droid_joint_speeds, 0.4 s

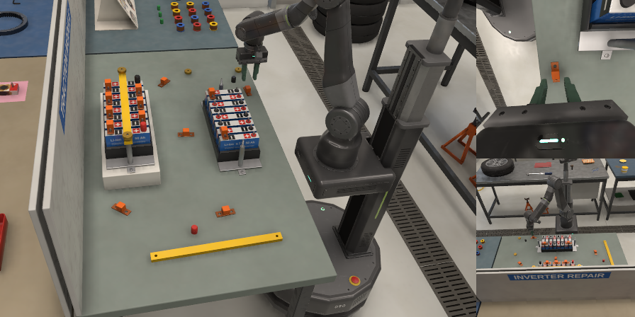R joints 46 27 95 0 57 -140, 315 -353 63, 0 0 -100, 100 8 0, 34. Torso joints 407. Base. Camera 765 1121 1067, -21 -70 -68, -97 21 8

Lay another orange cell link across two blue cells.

[0.01, 0.06, 0.04, 0.00, -0.09, -0.01, 0.69, 0.000, 0.000, 0.000, 0.000]
